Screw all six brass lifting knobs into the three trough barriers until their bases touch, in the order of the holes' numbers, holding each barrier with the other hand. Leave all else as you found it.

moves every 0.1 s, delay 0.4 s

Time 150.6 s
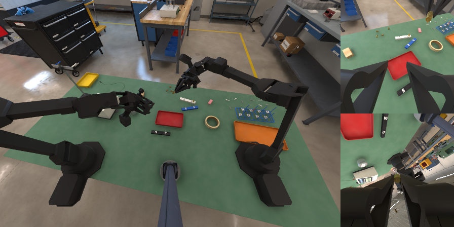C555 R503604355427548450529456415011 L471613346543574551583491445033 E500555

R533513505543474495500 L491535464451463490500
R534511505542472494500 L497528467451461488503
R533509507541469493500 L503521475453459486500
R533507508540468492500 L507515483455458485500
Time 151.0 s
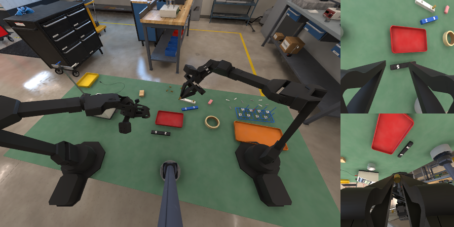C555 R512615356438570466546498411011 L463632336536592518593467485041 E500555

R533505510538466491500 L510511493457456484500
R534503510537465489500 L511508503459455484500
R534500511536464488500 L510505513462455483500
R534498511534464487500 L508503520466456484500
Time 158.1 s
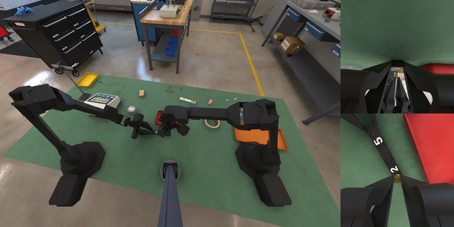C555 R494656327500600504551496586011 L471660330583554488512504599019 E500555

L502498502501500499500
R499495501
hold
hold
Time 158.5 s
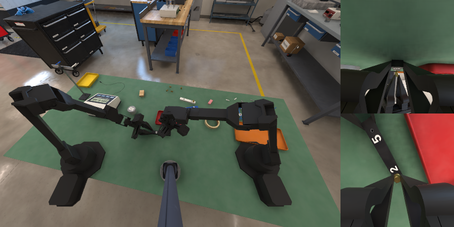C555 R495657326502600504551496586011 L472660330583554488512504599019 E500555

R498494501501524502500
R498494502501549503500
R498493502501569504500
R497492502501575504500
R497491502501576505500
R497491502501576505500
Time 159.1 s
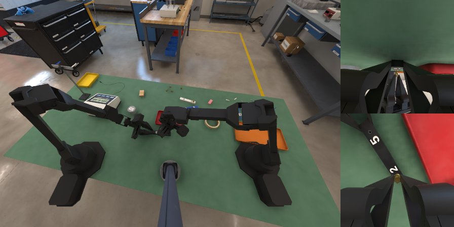C555 R495657326502600504561496579011 L472660330584554488512504599019 E500555

R497491503501575505500
R497491503501575504500
R497491503501576504500
R497490503502576504500
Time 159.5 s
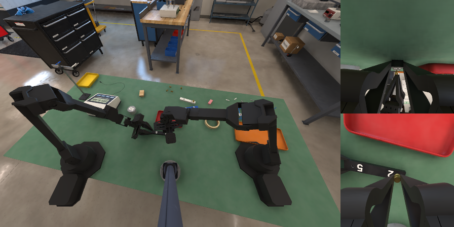C555 R495657326502600504600498505011 L472660330584553488512504599019 E500555

R497490503502576504500
R496491503502572504500
R496491503502552504500
hold
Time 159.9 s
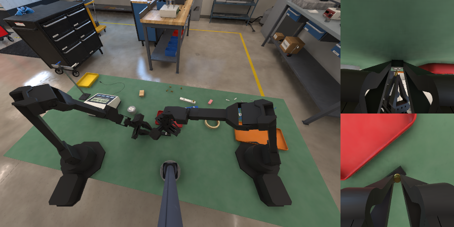C555 R495657326502600503568501427011 L472660329584553488512504599019 E500555

hold
R497490503501503502500
hold
hold
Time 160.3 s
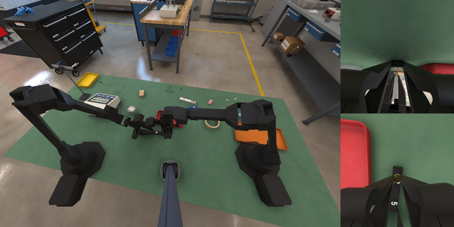C555 R495657326502600503500503400011 L472660329584553488512504599019 E500555

R497491503501522503500
R497491503501544504500
R497491503502562504500
R497491503502567504500
R497491503501568505500
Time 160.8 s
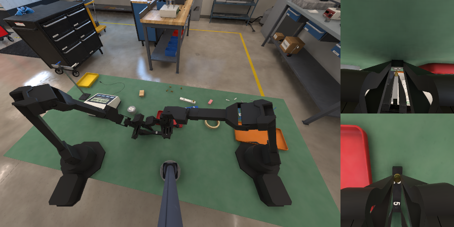C555 R495657326502600503496504400011 L472660329584553488512504599019 E500555

R497491503501567505500
R497491503501568505500
R497491503501568505500
R497491503501568505500
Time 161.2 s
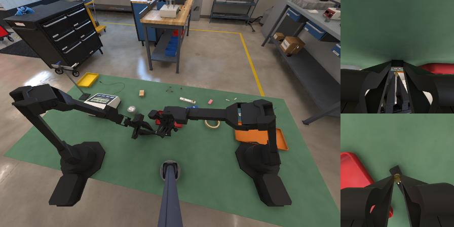C555 R495657326502600504442504419011 L472660329584553488512504599019 E500555

R497491502502568505500
R497491502502568505500
R497490502502568505500
R497490502502568505500
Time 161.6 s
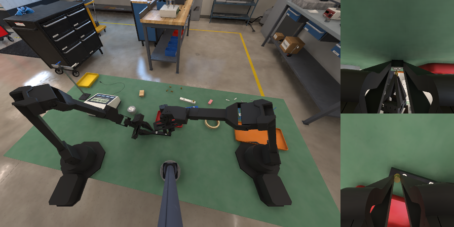C555 R495657327502600503401503484011 L472660329584553488512504599019 E500555

R497490502502568505500
R497490502502568505500
R497490502502564505510
R497490502502546504500
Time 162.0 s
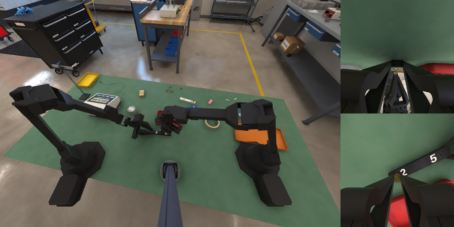C555 R495657327503600503419500558011 L472660330584553488512504599019 E500555

hold
R497490501501509503500
R497490501501499503500
R497490501500476502500
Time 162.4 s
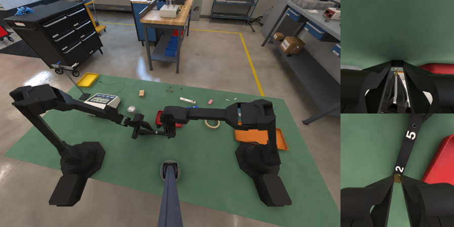C555 R495657327502600503484497599015 L472660330584553488512504599019 E500555

R497490501500451501500
R497490501500433500500
R498490501500426499500
R497490501500424499500
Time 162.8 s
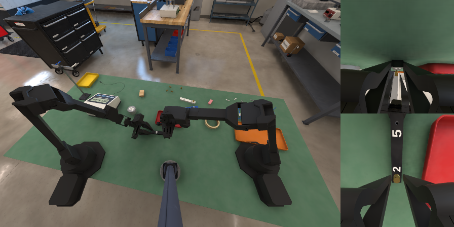C555 R495657327502600503504497600021 L472660330584553488512504599019 E500555

R497490501500423499500
R497490501500423499500
R496490501500423500500
R496490501500423500500
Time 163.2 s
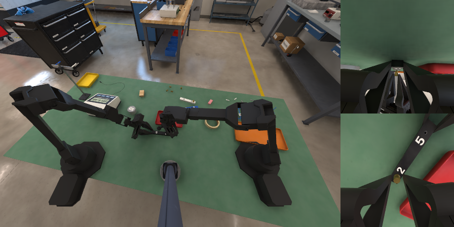C555 R495657327502600503443498582021 L472660330584553488512504599019 E500555

R496491501500423500500
R496490501500423499500
R496490501500423499500
R496490501500423499500
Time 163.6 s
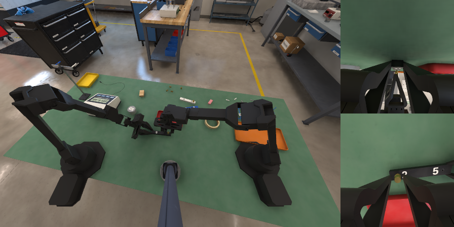C555 R495657327503600503400502507021 L472660330584553488512504599019 E500555

R496490501500423499500
R495490501500423500500
R495490501500423500500
R495490501500423500500
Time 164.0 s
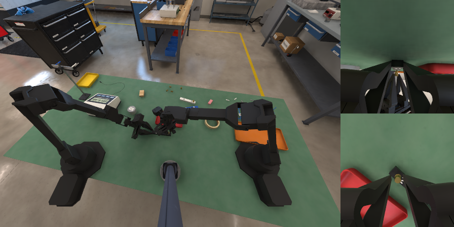C555 R495657327503600503432504426021 L472660330584553488512504599019 E500555

R496490501500423500500
R496490501500423499500
R496490500500423499500
R496490500500423499500
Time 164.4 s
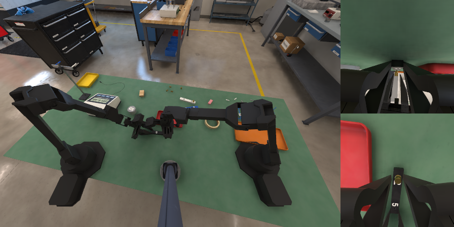C555 R495657327502600504515503401021 L472660330584553488512504599019 E500555

R496490500500423500500
R496490500499423500500
R496490501499423500500
R497490501500423499500
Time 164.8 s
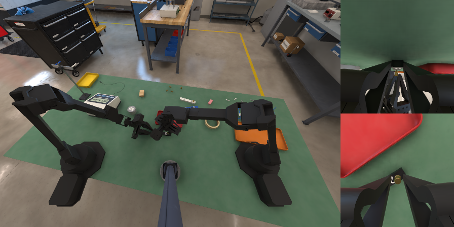C555 R495657327502600504587500450021 L472660330584553488512504599019 E500555

R497490502500427500500
R497490502500448500500
hold
R497490502501490502500
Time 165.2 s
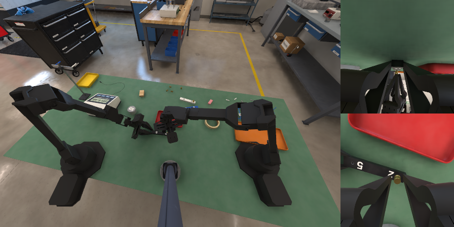C555 R495657327502600503593497537021 L472660330584553488512504599019 E500555

hold
hold
R496490502501499503479
hold
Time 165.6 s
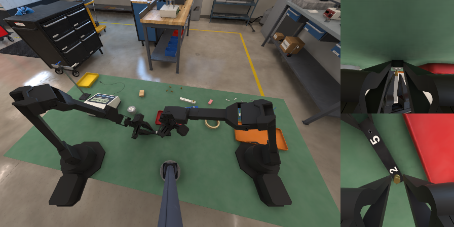C555 R495657327502600503551496586021 L472660330584553488512504599019 E500555

hold
hold
R497490502501504502500
R497490502501525503500
